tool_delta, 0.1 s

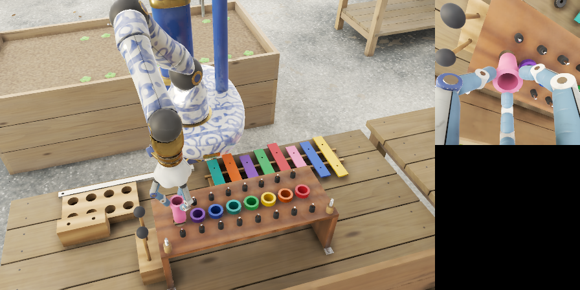R -129 785 657, 0 100 0, 98 0 21, 35, tips 0 -25 146, 23 13 146, -23 12 146. Base. Camera 1040, -2 67 74, 100 3 0

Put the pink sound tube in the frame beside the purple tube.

R500498506502501500485t500511496i487492494m513492494 B500500500
